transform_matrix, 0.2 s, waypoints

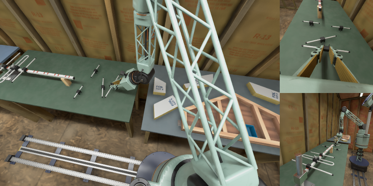R 558 517 65, 16 72 -67, 98 -19 3, 27. Base. Camera 49 223 799, 54 10 -84, 18 -98 0
matrix: 0.110 0.981 0.159 0.558 0.664 -0.192 0.723 0.517 0.740 0.026 -0.672 0.065; gripper: 0.027
base: 0.000 0.000 0.000

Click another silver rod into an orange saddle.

matrix: 0.016 0.988 0.152 0.558 0.679 -0.122 0.724 0.528 0.734 0.092 -0.673 0.091; gripper: 0.000
